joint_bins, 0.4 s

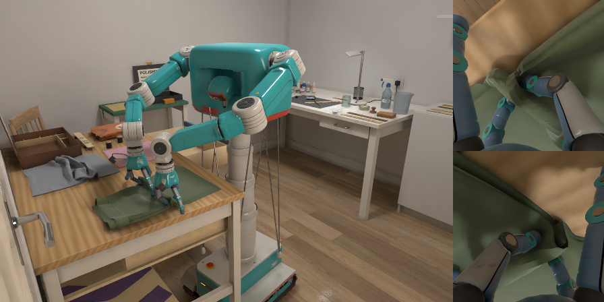R joints 65 15 -72 58 69 -77 -127, 508 -63 814, 1 0 -100, -100 -4 -1, 5, tips 0 8 118, 85 0 118, 0 27 121, -86 0 117. L joints 65 26 -76 63 -106 73 52, 524 138 815, 0 -1 -100, 100 2 0, 3, tips 0 -1 119, 75 0 122, 0 -17 120, -85 0 118. Torso joints 504. Base. Camera 1108 991 1383, -67 -65 -35, -69 72 -2

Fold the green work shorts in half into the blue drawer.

129 129 128 130 128 127 129 0 128 129 128 128 128 128 128 127 128 132 128 130 128 128 128 128 128 128 128 0 128 128 128 128 128 128 128 128 128 128 128 128 128 128 128 128
